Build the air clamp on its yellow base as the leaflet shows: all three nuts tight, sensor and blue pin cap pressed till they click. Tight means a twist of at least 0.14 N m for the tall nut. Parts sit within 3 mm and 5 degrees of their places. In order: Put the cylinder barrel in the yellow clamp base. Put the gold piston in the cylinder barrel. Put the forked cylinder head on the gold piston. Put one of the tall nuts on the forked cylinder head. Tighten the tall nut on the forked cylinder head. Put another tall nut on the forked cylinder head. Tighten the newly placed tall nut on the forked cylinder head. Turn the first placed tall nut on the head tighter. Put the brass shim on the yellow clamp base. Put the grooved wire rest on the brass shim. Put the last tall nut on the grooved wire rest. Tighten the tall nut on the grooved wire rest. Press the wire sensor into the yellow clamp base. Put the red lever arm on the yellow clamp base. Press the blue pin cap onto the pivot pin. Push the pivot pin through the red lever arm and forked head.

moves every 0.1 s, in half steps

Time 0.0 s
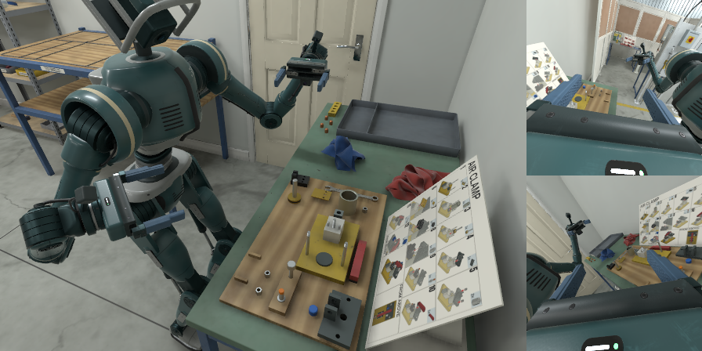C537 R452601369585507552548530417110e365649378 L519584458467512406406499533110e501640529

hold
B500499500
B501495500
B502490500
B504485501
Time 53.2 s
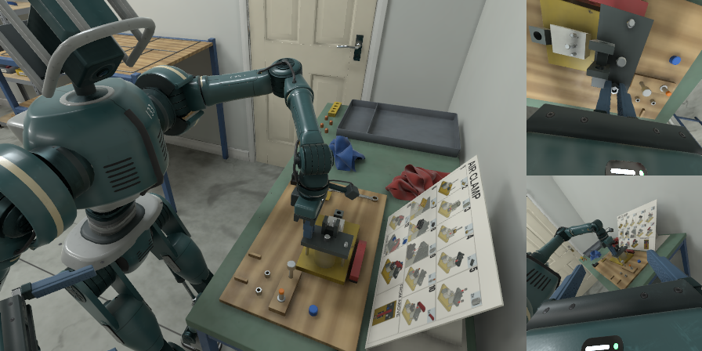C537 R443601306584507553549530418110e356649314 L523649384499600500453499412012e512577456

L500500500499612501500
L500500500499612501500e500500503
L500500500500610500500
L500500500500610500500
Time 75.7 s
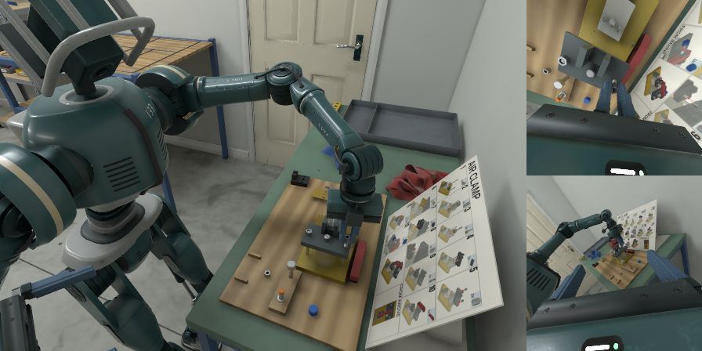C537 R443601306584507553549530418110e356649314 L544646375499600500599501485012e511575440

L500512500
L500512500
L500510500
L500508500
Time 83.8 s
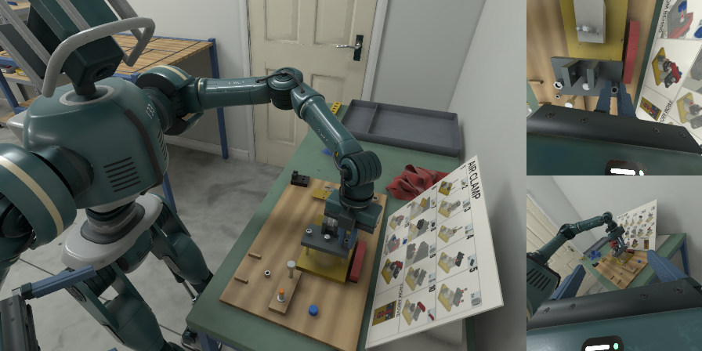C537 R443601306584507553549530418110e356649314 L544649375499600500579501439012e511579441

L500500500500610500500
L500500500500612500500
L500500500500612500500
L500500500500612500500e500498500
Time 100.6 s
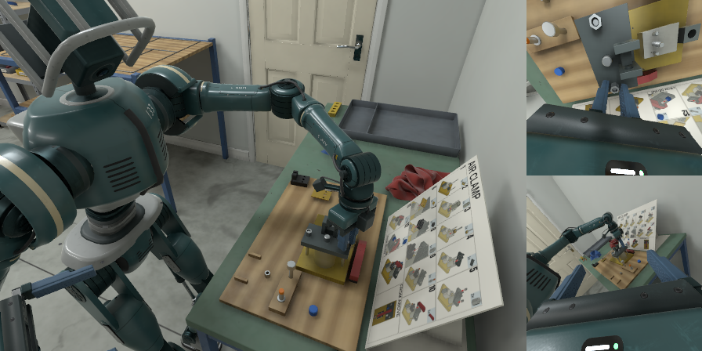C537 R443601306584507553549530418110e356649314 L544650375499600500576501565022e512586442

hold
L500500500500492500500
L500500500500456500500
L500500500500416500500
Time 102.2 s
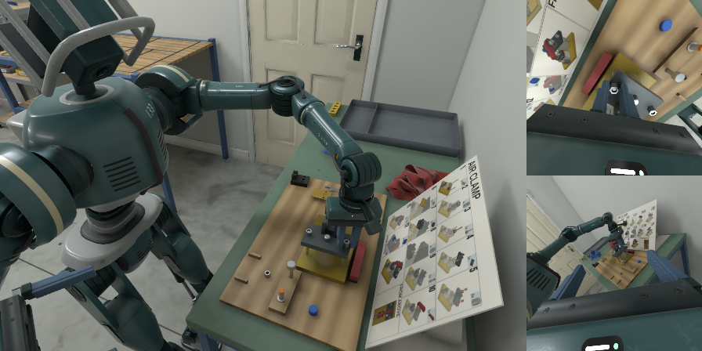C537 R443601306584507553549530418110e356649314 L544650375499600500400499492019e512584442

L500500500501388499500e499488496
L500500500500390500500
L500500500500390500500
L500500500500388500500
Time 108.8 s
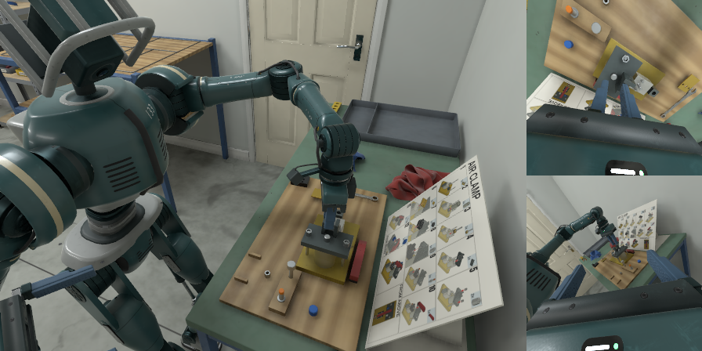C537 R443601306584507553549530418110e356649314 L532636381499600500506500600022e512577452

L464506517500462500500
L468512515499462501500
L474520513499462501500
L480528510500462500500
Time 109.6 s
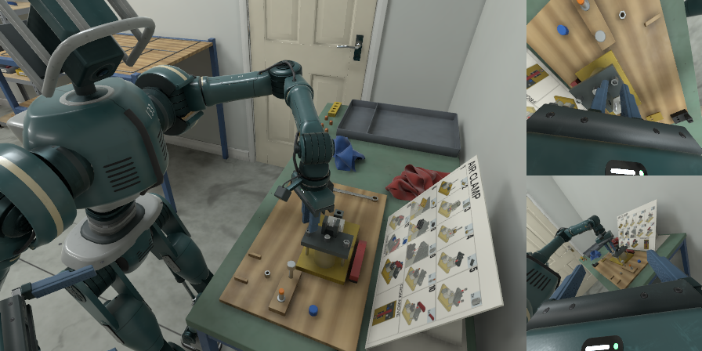C537 R443601306584507553549530418110e356649314 L523643384500600499460500592022e512579458

hold
hold
hold
L500500500500498500500
hold
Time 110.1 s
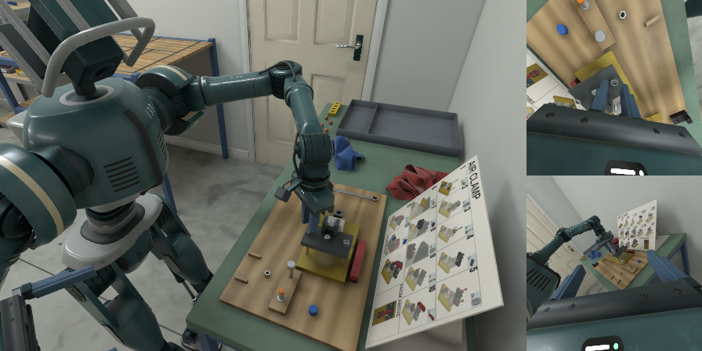C537 R443601306584507553549530418110e356649314 L523643384500600499459500591022e512579458

hold
L500516500500498500500e500500497
L500530500499496501500
L500534500499494501500
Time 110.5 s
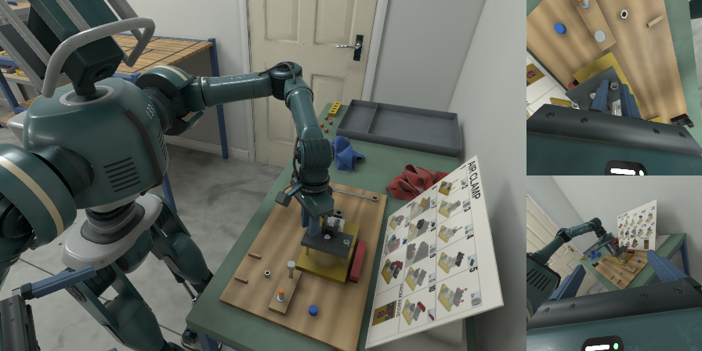C537 R443602306584507553549530418110e356649314 L523647384499600499458501591022e512580458

L499526501500494500500
L500516500
hold
hold
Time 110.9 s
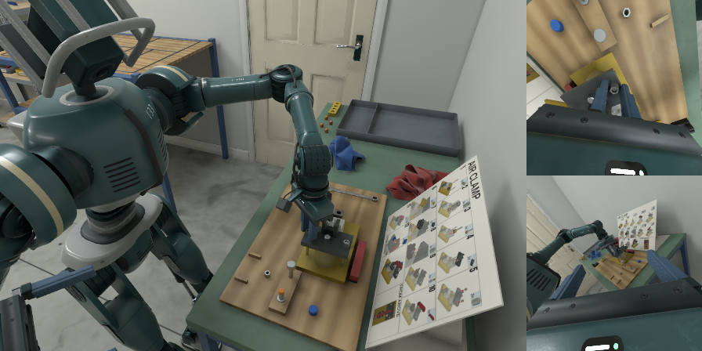C537 R443601306584507553549530418110e356649314 L523650385499600499456501590022e512582457

L500500500500500500478
hold
hold
hold
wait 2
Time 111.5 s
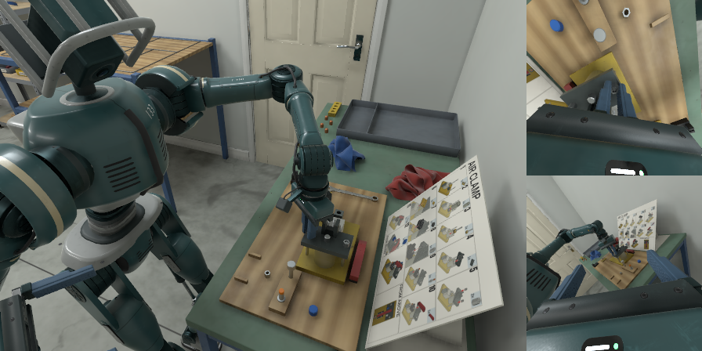C537 R443601306584507553549530418110e356649314 L523650385499600499456500590012e512582457

L500498500500532500500
L500498500500564500500
L500498500500580500500
L500498500500582500500
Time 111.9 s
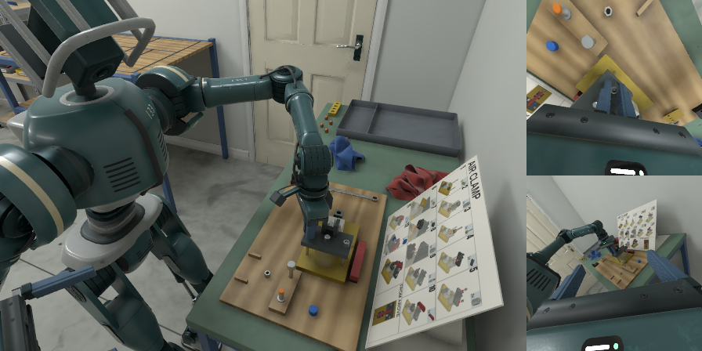C537 R443601306584507553549530418110e356649314 L523650385499600499490501600012e512582458

L500498500500582500500
L500498500500576500500
L500498500500550500500
hold
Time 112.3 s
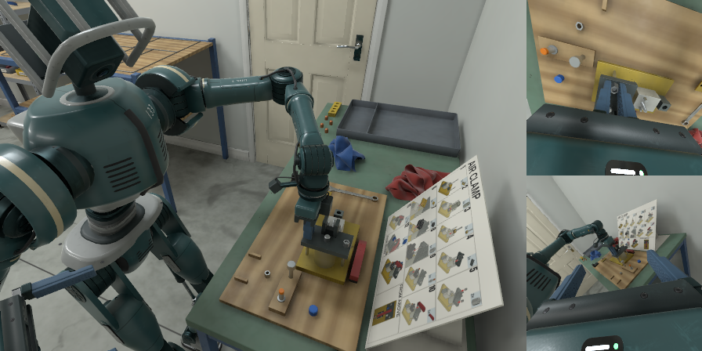C537 R443601306584507553549530418110e356649314 L523650385499600499538501592013e512583458

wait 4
L499498501
hold
hold
L499498501500522500500
L499498501500540500500e500494497
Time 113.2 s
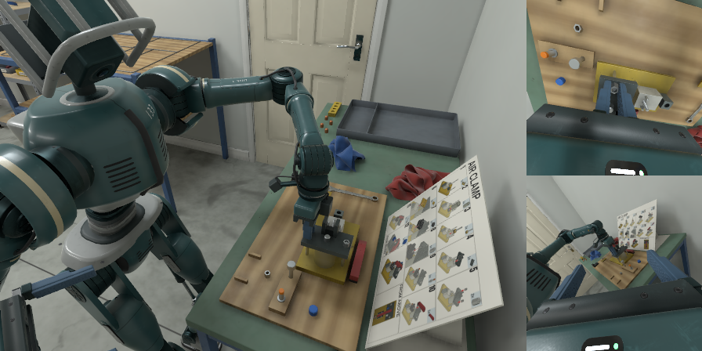C537 R443601306584507553549530418110e356649314 L523650385499600499544501590013e512583458

L499498501500532500500
hold
L500498500500504500500
hold
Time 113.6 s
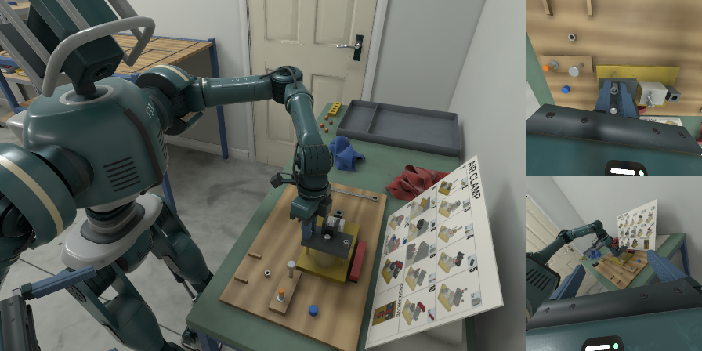C537 R443602306584507553549530418110e356649314 L523650385499600499557501582014e512583458

hold
L500498500500500500510
L500498500500500500505
hold
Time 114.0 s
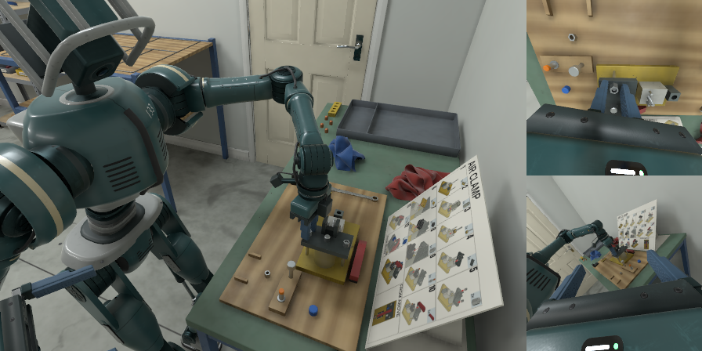C537 R443601306584507553549530418110e356649314 L523650385499600499557501582019e512583458

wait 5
L500502500
hold
hold
hold
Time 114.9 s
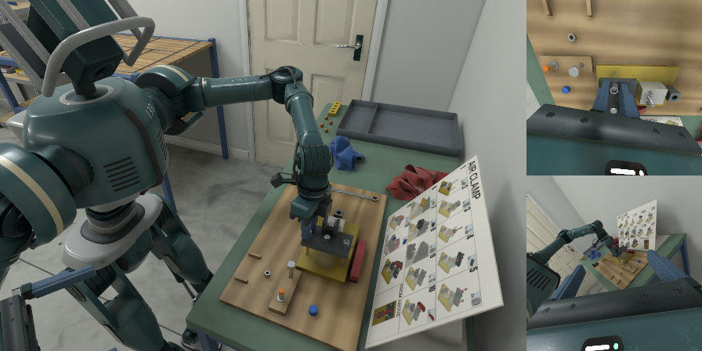C537 R443601306584507553549530418110e356649314 L523650385499600499557501582019e512583458

L501476501500494500500
L502452509499484499500
L507436520496458496500
L510440534496432496540
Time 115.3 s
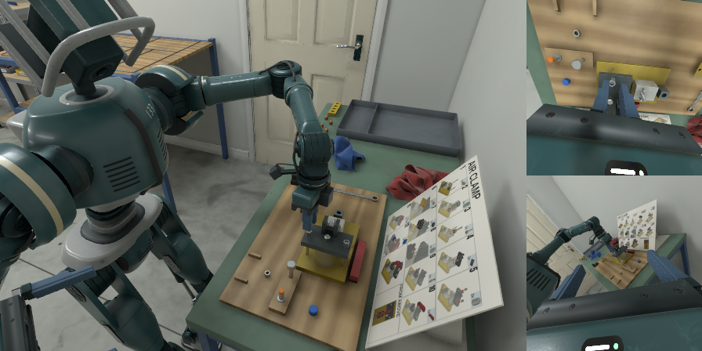C537 R443602306584507553549530418110e356649314 L524642387501600498545502590019e511579461

L513450545493418495540
L516464553493416495540
L518480565492416497534e481488566
L519492569490418498500e476496575
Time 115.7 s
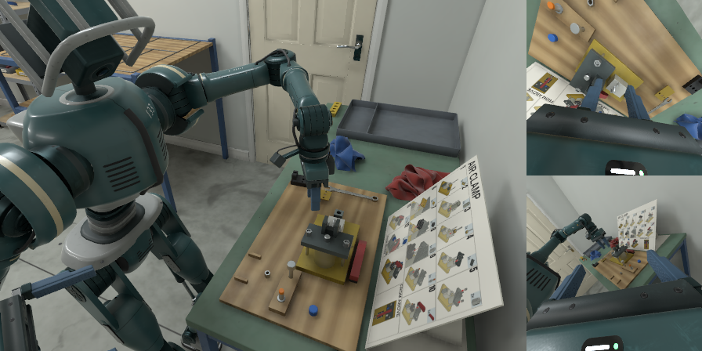C537 R443602306584507553549530418110e356649314 L527634398506600495486506599046e508575473

L520500573487418498500e472502576
L522500575487416498500e469506573
L522500575487416498500e467504568
L522502572487418498500e466508563
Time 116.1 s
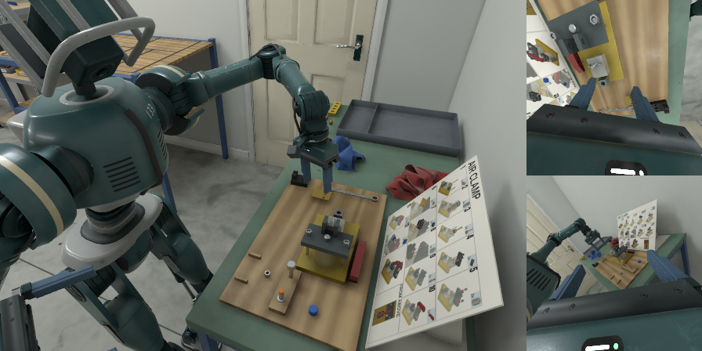C537 R443601306584507553549530418110e356649314 L531634413511599491433514573062e502576489

L519508569487418498500
L518516567486418499500
L517526560484418501500
L517536555483418502500
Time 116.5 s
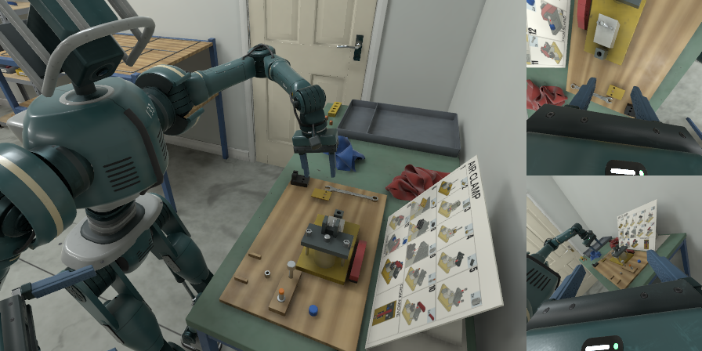C537 R443601306584507553549530418110e356649314 L535637427518598490404519520062e494580501

L514546549480418502500
L513556545479418503500
L512560540477420502500
L512562537477420502500
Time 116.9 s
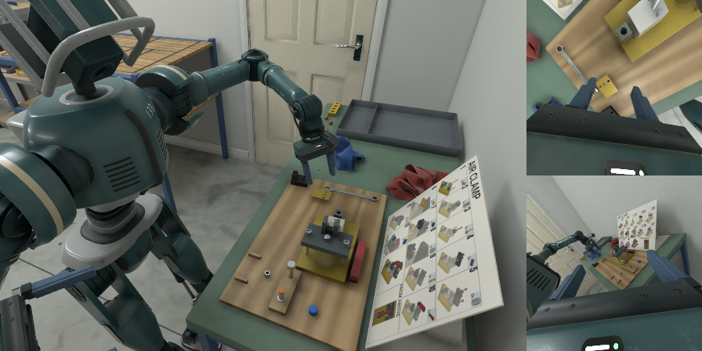C537 R443601306584507553549530418110e356649314 L538648437523597487410516460062e488585508

L512564537477420502500e476516521
L512564537477420502500e481512517
L511560536477426502500e484512515
L508552530480436502500e487512509
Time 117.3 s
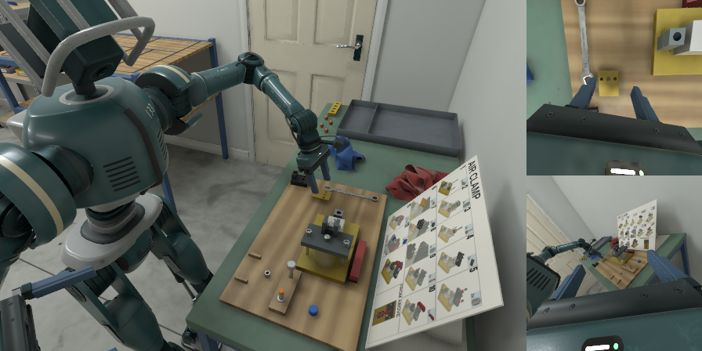C537 R443602306584507553549530418110e356649314 L540661445529595486446504416062e484588511

L505530520487460501500
L502510509
hold
hold
hold
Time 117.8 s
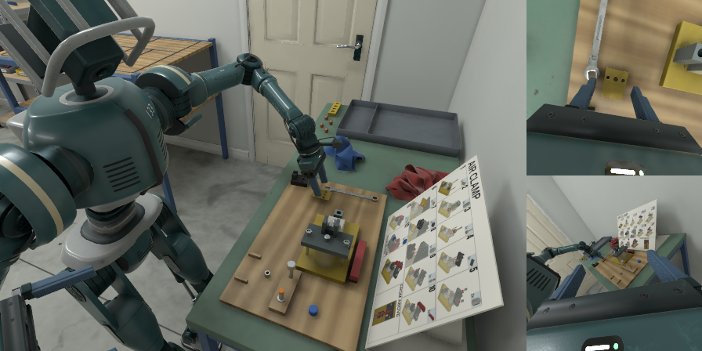C537 R443601306584507553549530418110e356649314 L541665447531594486461499408062e483589512

hold
hold
L502512496
L503524494
L503528497501498501500
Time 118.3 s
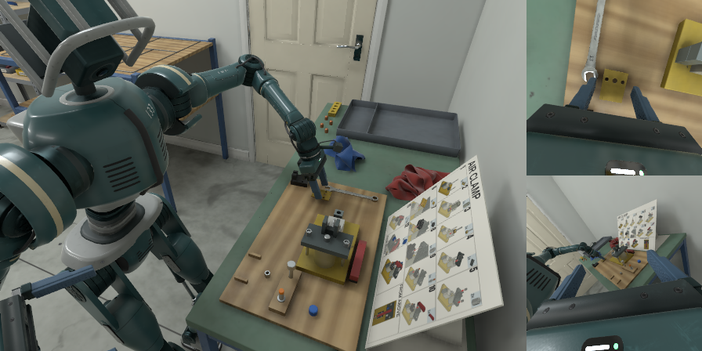C537 R443601306584507553549530418110e356649314 L541668447531594487461500408062e484590511

L503522497
L501512499
hold
hold
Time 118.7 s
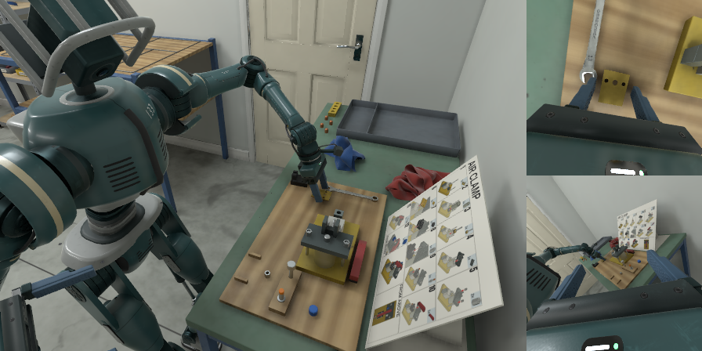C537 R443601306584507553549530418110e356649314 L541670446531594487462500408062e485590510

L500500500500500500460
L500500500500500500460
L500500500500500500460
L500500500500500500460
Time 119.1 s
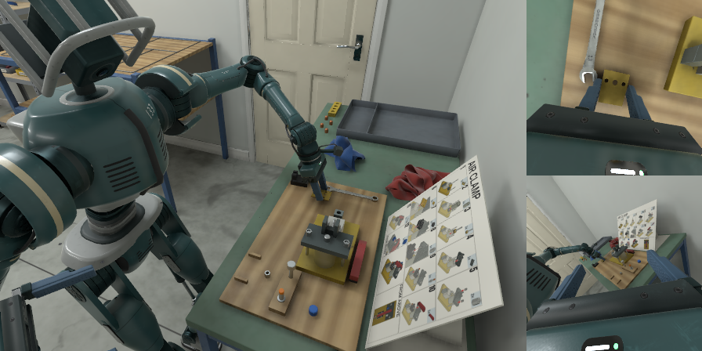C537 R443601306584507553549530418110e356649314 L541670446531594487462500408044e485590510

L500500500500500500460
L500500500500500500490
L500500500500500500490
L500500500500500500490
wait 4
L500484494500508500500
L499464487503518500500
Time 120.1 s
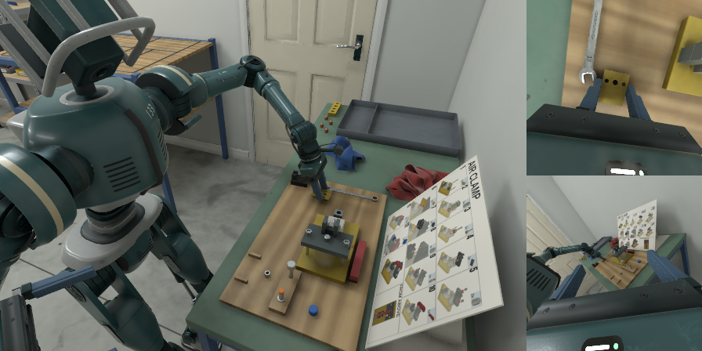C537 R443601306584507553549530418110e356649314 L541668446530594486458500409043e485590510

L500444473506538503500
L501434462505554506500
L501432456505564506500
L499434455505566506500
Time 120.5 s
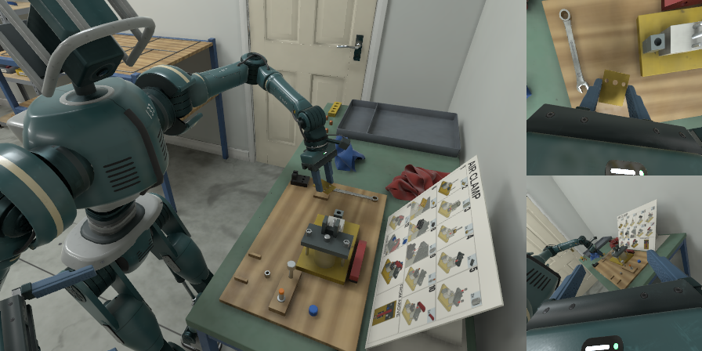C537 R443601306584507553549530418110e356649314 L541655438520596480427501432043e487587509

L500444446505566506500e533476465
L502454439503568506500
L502470431500568503500
L500484425497568503500
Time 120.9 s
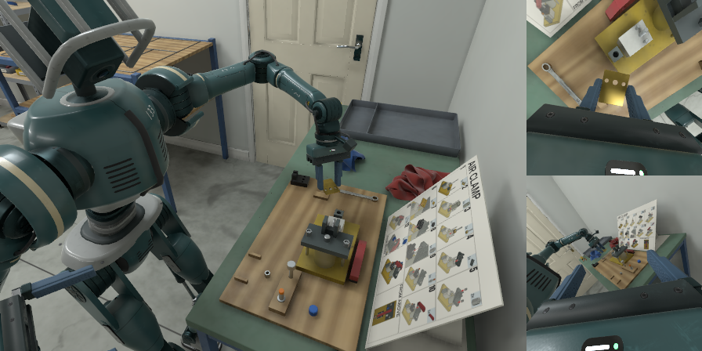C537 R443601306584507553549530418110e356649313 L542647424506596474403499474043e495584500

L501496421494566503500
L503498417493566501500
L503500417492564500500
L503500422489560499500
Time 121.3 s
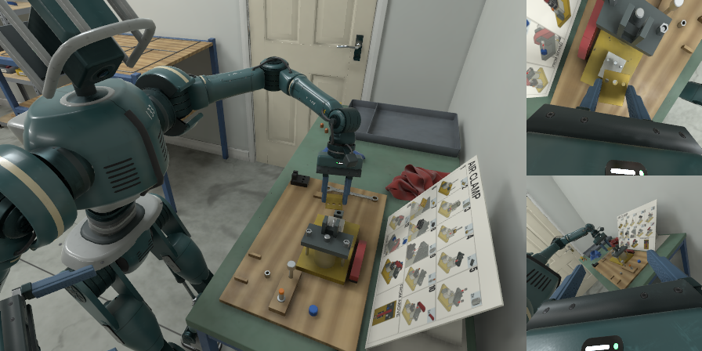C537 R443601306584507553549530418110e356649313 L542646407491595470402498521043e504585486

L501508445490544498500
L502516469493526498500
L501512489497512500500
L500506497
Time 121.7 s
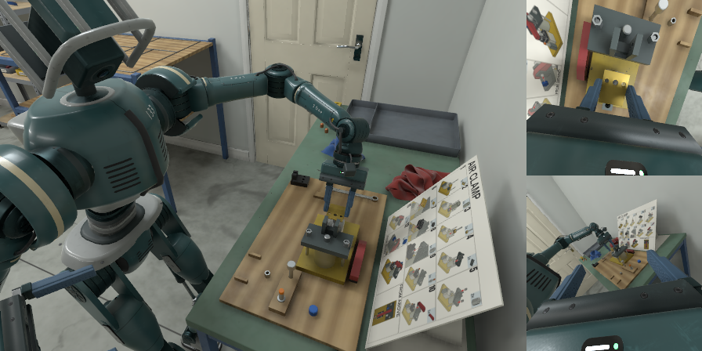C537 R443601306584507553549530418110e356649313 L543648401486594468408500538043e507587479

hold
L500500500
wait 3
L500508497
L499516496501502499500
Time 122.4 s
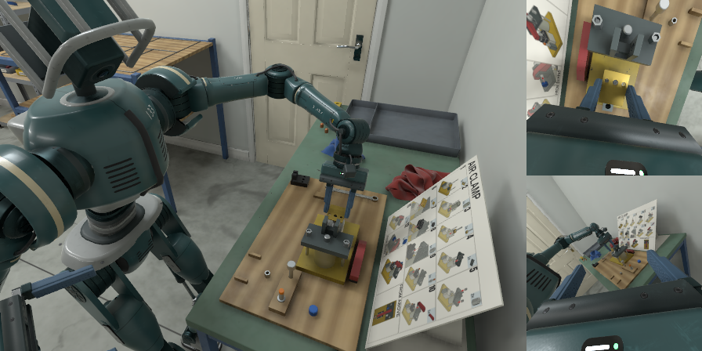C537 R443601306584507553549530418110e356649313 L543650401486594468408500538043e507588479

L497520497
L499520499
L500524500
L500530500
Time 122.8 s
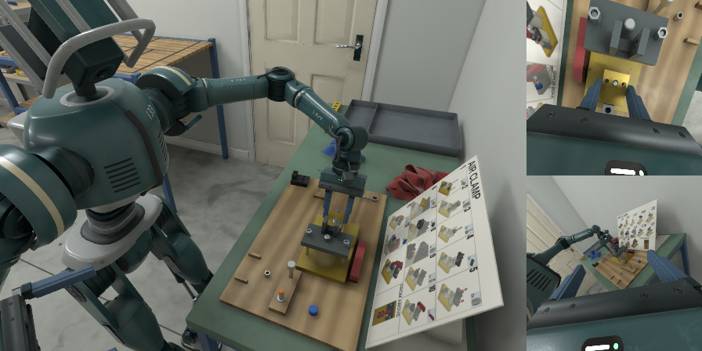C537 R443601306584507553549530418110e357649313 L543654401487594469408500539043e508590478

L500528500
L500524500
hold
hold
